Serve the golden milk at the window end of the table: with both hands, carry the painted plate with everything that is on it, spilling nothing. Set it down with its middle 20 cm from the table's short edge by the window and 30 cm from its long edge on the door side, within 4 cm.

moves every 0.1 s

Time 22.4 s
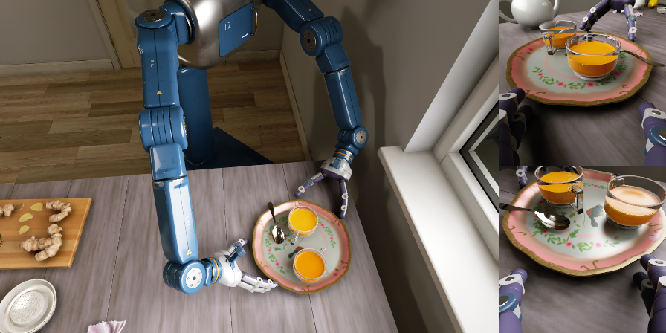C553 R500718331568564536550495414126t500425646i512574647m488569648e445631376 L550718380454543422416506553126t500575646i512426647m488431649e543634475

R476483498m500505499 L502482522499500500500m500495498
R472473500m500504499 L498473525m500496498
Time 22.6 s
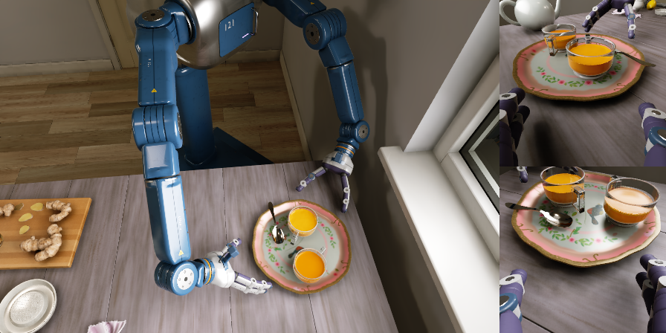C553 R495714329568564536550495414126t500425646i512574647m488572648e442628375 L552715384455543422415507553126t500575646i512426647m488428647e545628475

R470466504 L493466525
R473464507m500501499 L490465523
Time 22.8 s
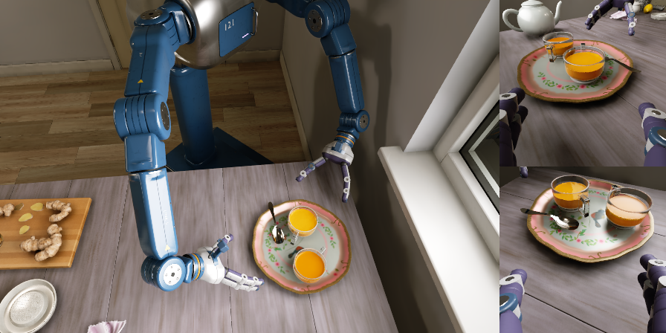C553 R490707330568564536550495414126t500425646i512574647m488574647e437621374 L551708389455543422415507553126t500575646i512426647m488426647e545618475

R477470508 L490470518
R482477506 L492478513
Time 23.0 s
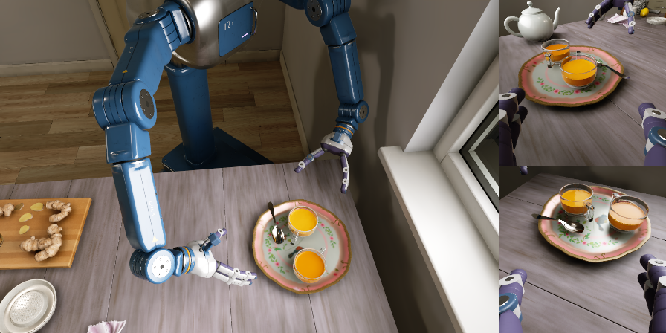C553 R486702331568564535550495414126t500425646i512574647m488573647e430614374 L549702392455543422415507553126t500575646i512426647m488426647e543610475

R488485505 L494486508
R493491504 L496492505500500500500
